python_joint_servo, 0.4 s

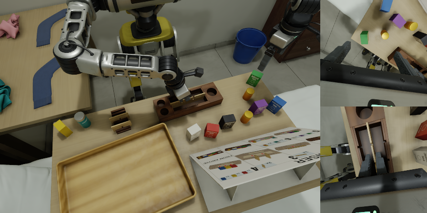R joints 88 13 -98 91 -85 61 -21, 415 82 853, -4 37 -93, 99 11 1, 13. L joints 113 74 -102 100 -82 98 -125, 410 394 976, 0 0 -100, 48 -88 0, 110. Torso joints 350. Base. Camera 805 -78 1471, -51 7 -86, 21 98 -5
right.servo_j([1.534, 0.224, -1.709, 1.581, -1.481, 1.066, -0.365])
right.gripper.move(0.013)
left.servo_j([1.968, 1.285, -1.781, 1.752, -1.436, 1.719, -2.181])
left.gripper.move(0.110)
torso.move(0.350)
base.move(0.000, 0.000, 0.000)

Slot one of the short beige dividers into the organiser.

right.servo_j([1.579, 0.471, -1.675, 1.697, -1.408, 1.165, -0.511])
right.gripper.move(0.016)
